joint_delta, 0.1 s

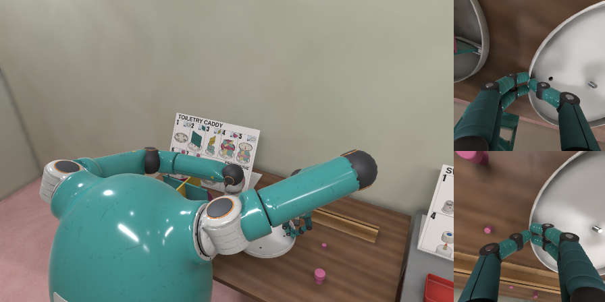R joints 104 77 -123 110 94 -49 -53, 405 -336 838, 0 -1 -100, -19 98 -1, 0, tips 0 -5 141, 12 9 145, -12 10 145. L joints 82 9 -72 85 -110 91 11, 362 -120 837, 0 0 -100, 19 -98 0, 0, tips 0 7 142, 12 -7 144, -12 -6 144. Torso joints 478. Base. Camera -477 -457 1753, 77 33 -55, 37 -93 -3

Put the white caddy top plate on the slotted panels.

R558542524529540427481501t500518490i500481490m500482491 L536521543538540549517500t500479487i500516492m500514493 B500500500
